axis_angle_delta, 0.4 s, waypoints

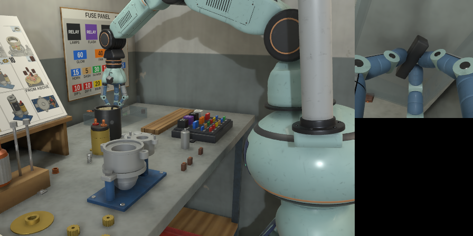R 623 -155 60, 1 0 -100, 100 -8 1, 11, tips 0 -17 146, 9 8 144, -9 8 145. Base. Camera -97 827 329, 41 -88 -26, -91 -42 0

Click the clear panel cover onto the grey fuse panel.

position: 0.0 0.0 1.8; rotation: -0.25 -0.97 0.05 0.1; gripper: 0.0; thumb: 0.0 1.3 -0.6; index: -0.6 -1.1 -0.5; middle: 0.8 -1.3 -0.7
base: 0.0 0.0 0.0
